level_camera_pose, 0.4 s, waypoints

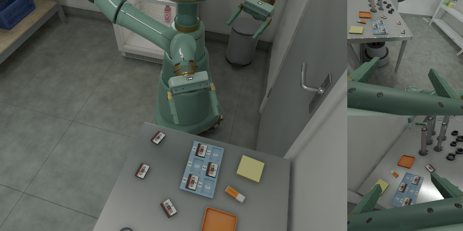R 59 592 443, 21 57 -79, -97 0 -26, 110. L 258 586 855, -63 51 -59, -70 -4 71, 110. Camera 1610, -1 80 60, 100 1 0
R515648361521557421403500474110 L565647464437551441430496571110

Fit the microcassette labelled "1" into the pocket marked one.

L565671464437551441430496571110
